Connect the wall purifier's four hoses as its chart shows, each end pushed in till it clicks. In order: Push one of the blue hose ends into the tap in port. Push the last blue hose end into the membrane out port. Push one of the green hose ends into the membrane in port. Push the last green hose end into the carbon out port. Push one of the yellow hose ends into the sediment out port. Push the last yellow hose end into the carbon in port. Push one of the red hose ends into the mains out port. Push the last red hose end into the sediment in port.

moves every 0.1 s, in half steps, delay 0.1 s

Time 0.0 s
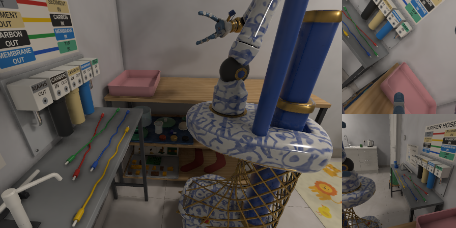C527 R541504489408513463461475589142t500418647i571541647m429541647e595459439

hold
B499503505
B495510519
B490518536
B485526552
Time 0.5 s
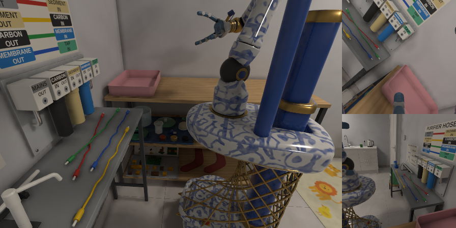C527 R539504485409513460458475587142t500418647i571541647m429541647e595459438

B483530560
B481533565
B482531562
B485527553
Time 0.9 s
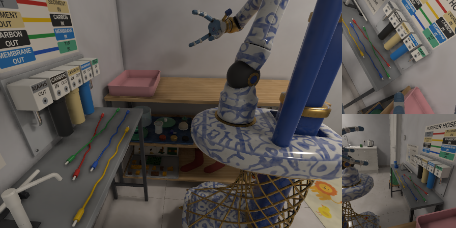C527 R531504462418513445443475578142t500418647i571541647m429541647e594459427

B490519538
B495510519
hold
hold
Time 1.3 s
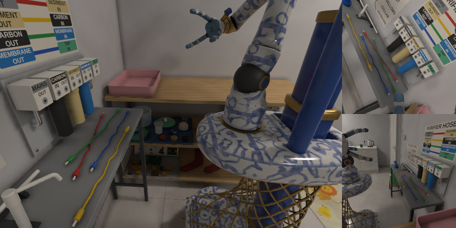C527 R528504450423513437436475573142t500418647i571541647m429541647e595459419

hold
hold
hold
R496506502498502496500
R490516503493504488500e504502506
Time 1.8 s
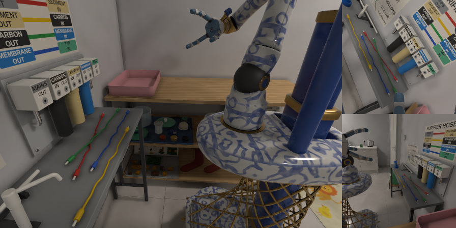C527 R528504450423513438437475573142t500418647i571541647m429541647e595459419

R482528507485508477500e507506510
R473540511480512469500e509508515
R465554514474516461500e509510518
R459564518468522452500e511512523
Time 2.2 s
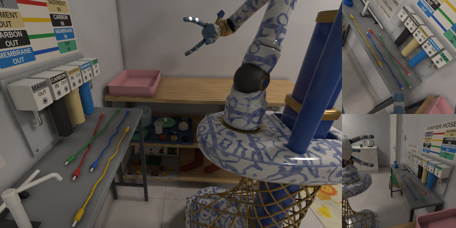C527 R524511452422519440439495579142t500418647i571541647m429541647e596460421

R455574520467526446500e511514525
R451580521465532444500e511514529
R449584523461540442500e510516531
R445586523459546442500e508518530
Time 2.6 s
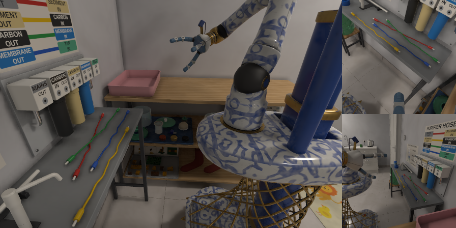C527 R514527456422534448460537584142t500418647i571541647m429541647e599464428

R443584525461552444500e506520532
R443580527463556448500e504520534
R443572527462560454500e502522536
R441564525464562462500e500524536
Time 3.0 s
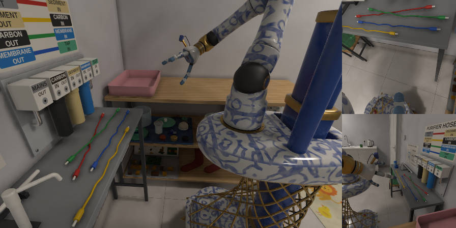C527 R502545462422551463510568572142t500418647i571541647m429541647e601469437

R443552525468562470500e498524534
R447542523469560478500e496522532
R449532521471558486500e494524532
R453522518472554493500e494522530
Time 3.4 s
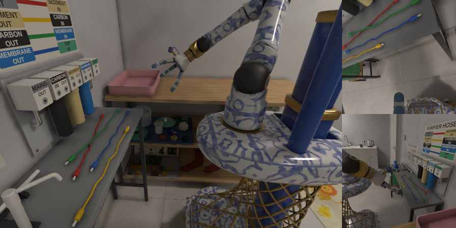C527 R490556467421559481549578539142t500418647i571541647m429541647e600475445

R459514514476546497500e495520526
R465508510480540501500e495518522
R472506509484532501500e495516518
R480502505488522501500
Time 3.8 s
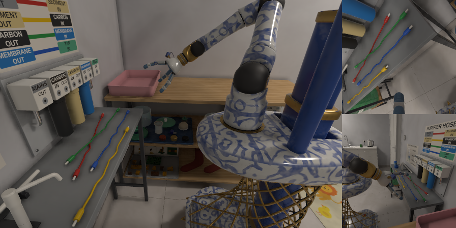C527 R482559471419558496558581508142t500418647i571541647m429541647e599480451

R488500503494512502500
R496498500498506502500
hold
R500500500
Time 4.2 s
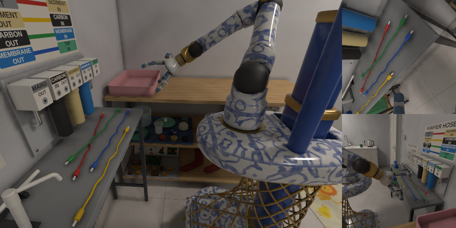C527 R479559471418557500557582500142t500418647i571541647m429541647e598481453

hold
R498502500t500502500i498499500m502499500
R488508493500508500500t500508500i493496500m507496500
R477518487500518500500t500512500i490494500m510494500
R461528480500530498500t500511500i490494500m510494500
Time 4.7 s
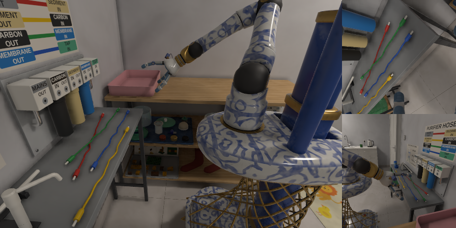C527 R479560471418557502557582499141t500421647i568539647m432539647e598481454

R449536473498542498500t500508500i491495500m509495500
R447538471498550498500t500506500i491495500m509495500
R453536474498550498500t500505500i491495500m509495500
R455534476498552498500t500505500i491495500m509495500
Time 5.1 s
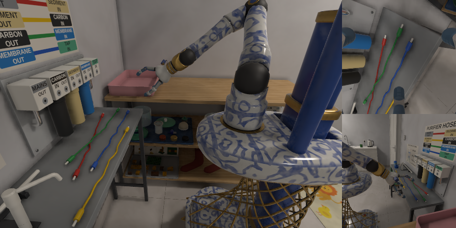C527 R471566467421558519556581484117t500433647i557533647m443533647e585484460

R455532478498552496500t500507500i491495500m509495500
R455530478500552496500t500508500i490494500m510494500
R455530476500552496500t500508500i490494500m510494500
R455530478498552498500t500508500i490494500m510494500
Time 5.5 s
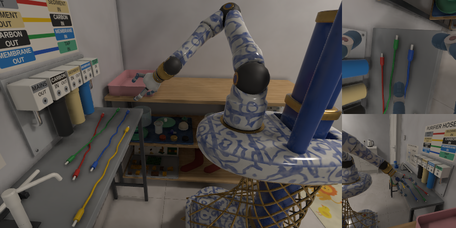C527 R461574463436561547547579461092t500441647i545526647m455526647e560489465

R455530478498550498500t500508500i490494500m510494500
R455530478498550496500t500508500i489494500m511494500
R451532475498552496500t500510500i489494500m511494500
R449536475498552498500t500512500i489494500m511494500
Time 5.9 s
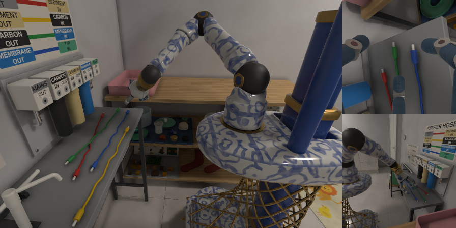C527 R454580459454563563534578447071t500450647i535520647m465520647e533497460

R449536475500550498500t500512500i489494500m511494500
R453534478500542498500t500513499i495497499m505497499
R459530480500534498500t500513499i495497499m505497499
R467524484498526500500i499499499m501499499
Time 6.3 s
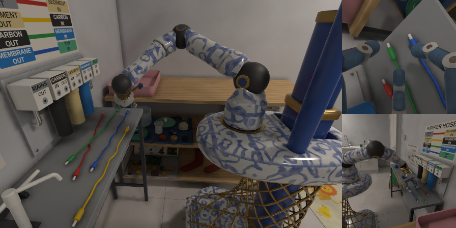C527 R443589454484565574513576437040t500466647i522513647m478513647e511510450

R477516489500516500500t500506497i488493495m512493495
R490508495t500500501i499499500m501499500
R496502498500502500500t500502500
R500500500t500512496i488493494m512493494
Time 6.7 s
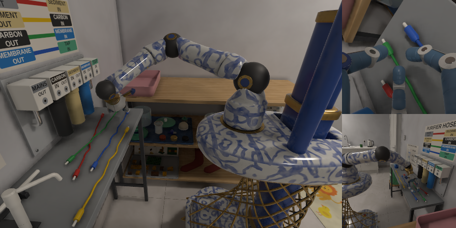C527 R438592451495565576505576435023t500475645i515509644m485509644e504516444

Rt500500501i502501501m498501501
Rt500500501i499500500m501500500
R506508508t500496503i508505504m492505504
R513518517500502502500i505503502m495503502
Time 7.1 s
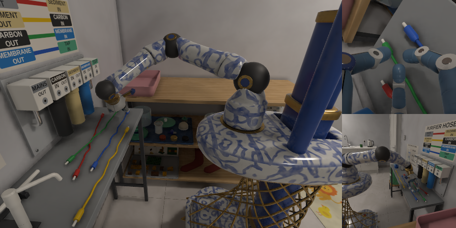C527 R438593451495565576505576435020t500478646i514508645m486508645e504516444

R519528525
R521534529500504500500e511522523
R517534527500504500500
R513530523500504500500
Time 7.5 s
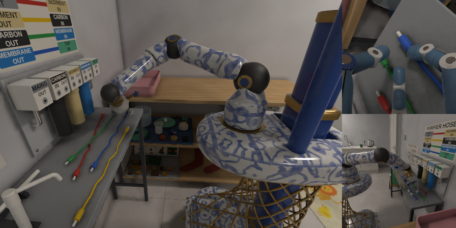C527 R441597455495565576503576435027t500478647i518511646m482511646e506519447

R509522515
R505516510
hold
Rt500505500i498502502m504502501
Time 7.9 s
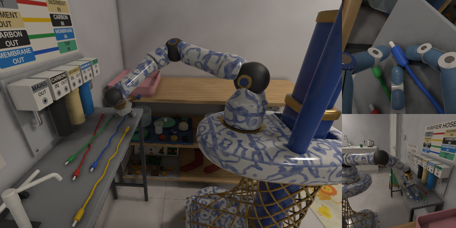C527 R444602459497565576502576435024t500478647i517507645m481507645e506521449

hold
R500508504t500505500i497502502m504502501
Rt500505500i497502501m504502501
Rt500505500i496502501m504502501
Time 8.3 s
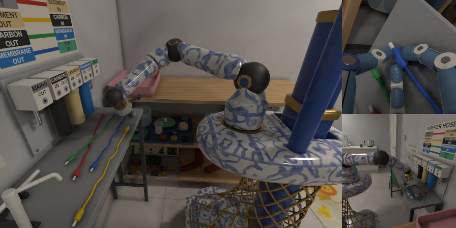C527 R444603460497565576502576435016t500482647i514504645m485505645e506522449

Rt500505500i500504501m500504501
Rt500505500m499505501
Rt500502499i497503500m503503500
Rt500506497i491499497m510499497
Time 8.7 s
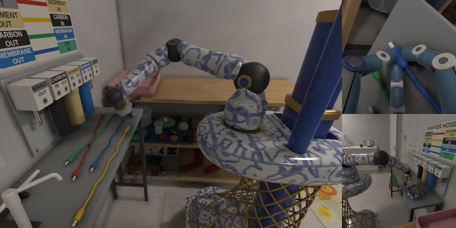C527 R444603460497565576502576435009t500488647i513503645m487504645e506522449

Rt500510494i485495493m515495493
R500502500t500512493i483494491m517494491
R500492500
R500482498
R500476496498502500500t500507497m517494491
R500474496t500505498i483494490
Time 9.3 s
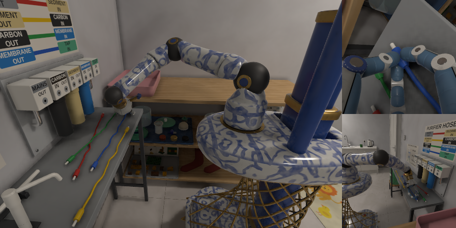C527 R444601460497565576502576435006t500493644i512504645m488504645e507520449

R500478494500500500500
R500482494
hold
hold
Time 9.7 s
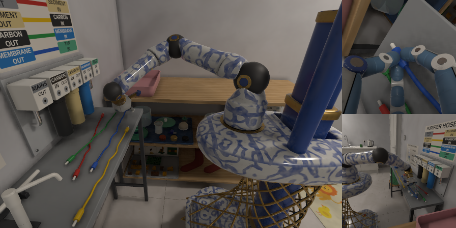C527 R444597458497566575502575434006t500493644i512504645m488504646e507518449

Rt500505498i482494490m518494490
hold
R496494498500496500500
R492480492500488500500
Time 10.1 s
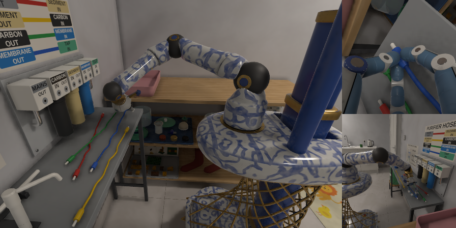C527 R444596458497566575502576434006t500493644i512504645m488504646e507517449

R487462481502478500500t500504498i481495490
R479446473502466502500
R474440469502456502500e531452512
R475438475502452502500i481495489m519495489
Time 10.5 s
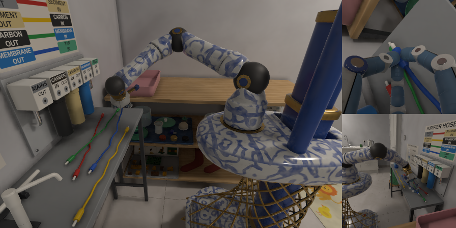C527 R439588454482565574514576437006t500493644i512504646m488504646e510511449

R475442483502454502500
R475442489502454502500
R476446493502454502500t500503498m518495490
R476444495502452502500i481496489
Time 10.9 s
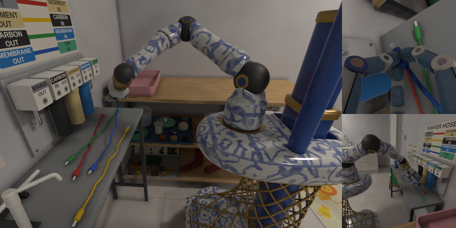C527 R434577451460563566530577445006t500493644i512504646m488505646e518501452

R476446497502452502500e561468525
R478444499502452502500t500503499e563474527
R478444503502452502500t500502499m518496490
R478442505502452502500
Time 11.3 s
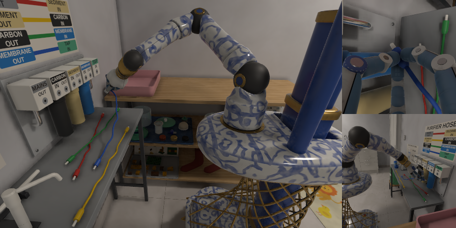C527 R428564449437561548548579461006t500493644i512504646m488505646e530493456

R478442509502452502500m519496490
R481440515500452502500
R489438527500454502500e561484513
R500444542500456502500i480496489e561490513
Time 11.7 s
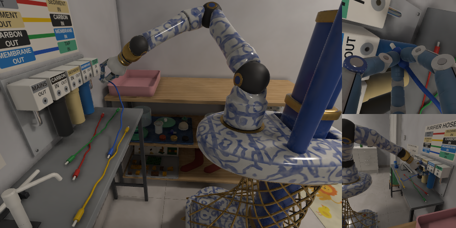C527 R423553450425560528556580478006t500493644i512504646m488505646e543488459

R509458557502460504500t500502500e557504521
R514476571502464504500m519496489e554540545
R513490567500470504500e541570558
R501502548498482502500e520568545
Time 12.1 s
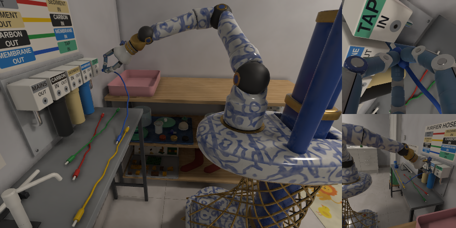C527 R425544461419559504559581498006t500493645i512504646m488505646e554489464

R493506524500490502500
R490506507m520496489
R494502504500498500500i480497488
R496500500500498500500
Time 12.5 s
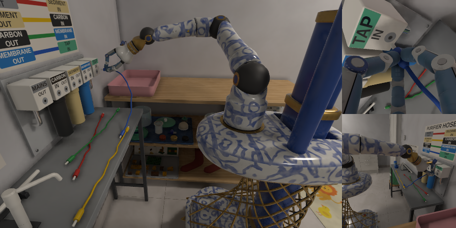C527 R424545466418558498558582502006t500493645i512504646m488505646e556500471

Rt500501499
R500500500
hold
hold
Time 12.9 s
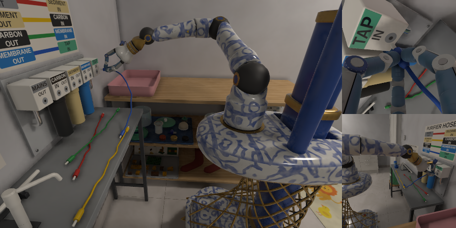C527 R424545466418558497558582502006t500493644i512505645m488505646e556501471

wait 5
Rt500501500m521496488
hold
hold
hold
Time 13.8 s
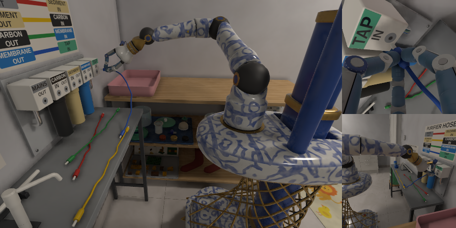C527 R424545466418558497558582502006t500493644i512505645m488505646e556501471

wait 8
Rm520495488
hold
hold
hold
hold
hold
R494504498t500502499i476494485m524493485
R488508497500502498500t500503499i474493484m525493484
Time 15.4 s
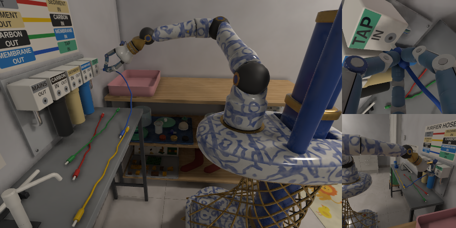C527 R423545466418558497558582502006t500493644i512505645m488505645e556501471

R486508497
R488508497500502498500i475494485m524494485
R488506497
R486502499
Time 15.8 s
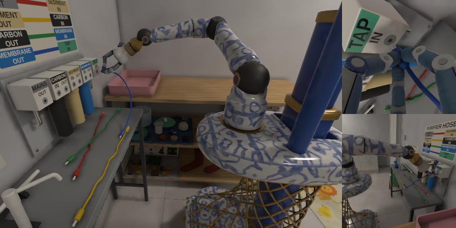C527 R421547465419559498559581501006t500493644i512505645m488505645e553501470

R488498501
R488498501
R488500499
R490500499
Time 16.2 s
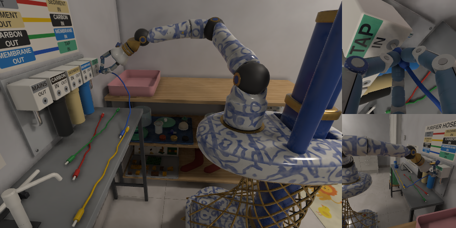C527 R418547465419559498559581501006t500493644i512505645m488505645e550501470

hold
R496500500m525493484
R496500500i475494484
Rt500502499
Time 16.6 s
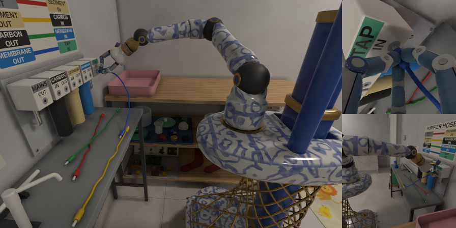C527 R417547465419559498559581501005t500494644i512505645m488506645e549502470

Rt500503499i471492481m528491481
R496500500t500504498i470491479m529491479
R494500500i471492480m528491480
R492502500
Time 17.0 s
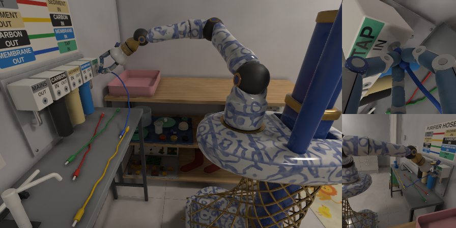C527 R417547465419559498559581501005t500494644i512505645m488505645e549502470

R492502500
R492502500
R492500500
R490502499
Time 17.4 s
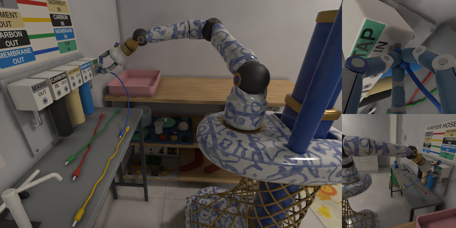C527 R416547465419559498559581501005t500494644i512505645m488505645e548502470

R488502501
R488502501t500503499
R486502499i471492480m529491480
R484502499
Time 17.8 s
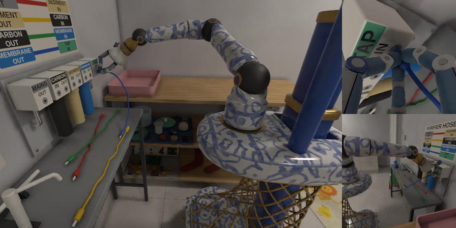C527 R416547466419559498559581501005t500495644i511506645m488506645e547503470

R484502499
R486504499m529491480
hold
R494502500
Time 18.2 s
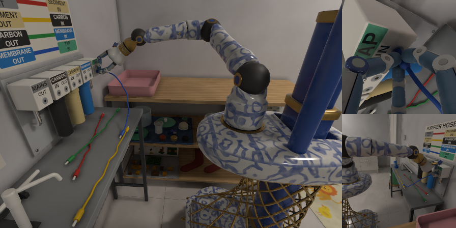C527 R415547465419559498559581501005t500495644i511506645m488506645e546503469

R498502500
R502502500
R504500500
R504500500
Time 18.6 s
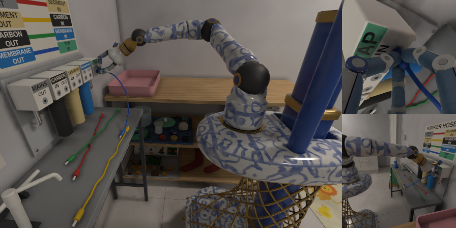C527 R415547465419559498559581501005t500494644i511505645m488506645e547503470

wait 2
R504500498t500502499i485495491m515495491
R506500498t500501500i499500500m501500500
R508500500t500499500i501501500m499501500
R510496501i499501500m500501500
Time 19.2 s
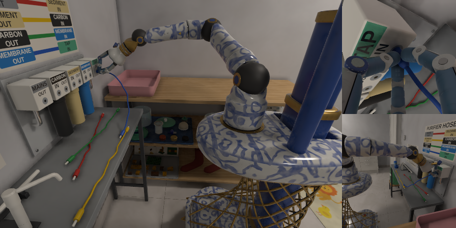C527 R415547465419559498559581501007t500493645i512505645m487505645e547502470

R516490497500496498500i500501499m500501499
R526482491502490498500t500499499m500501499
R541476474504480496500t500489501i506504500m494504500
R556478455506472494500t500488502i506504501m494505501
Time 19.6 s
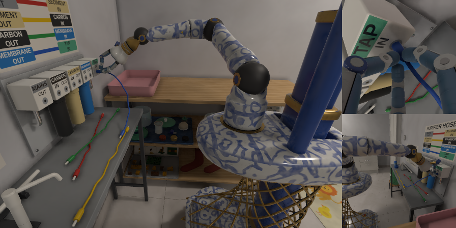C527 R419545465420559496559581504008t500492644i513506645m486506645e551502470

R561496435507462490500t500489502m496504502
R562518425507456488500i502502501
R558536425507450488500t500497501i501502501
R554548429507448488500
